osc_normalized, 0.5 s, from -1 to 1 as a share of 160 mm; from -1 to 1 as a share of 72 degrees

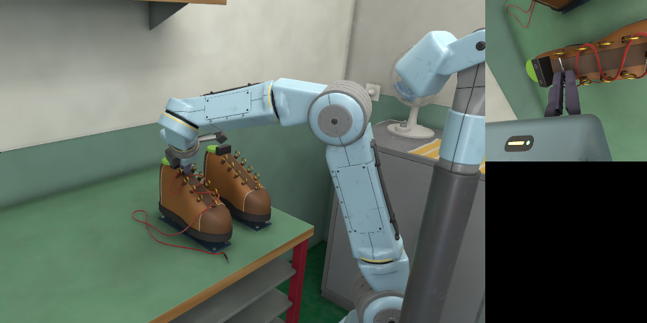R 558 119 181, 45 -40 -80, -88 -1 -48, 5. Base. Camera -193 708 563, 64 -68 -36, -71 -70 5

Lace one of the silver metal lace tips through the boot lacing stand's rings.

[0.027, -0.015, 0.183, 0.026, 0.140, -0.009, 0.99, 0.000, 0.000, 0.000]
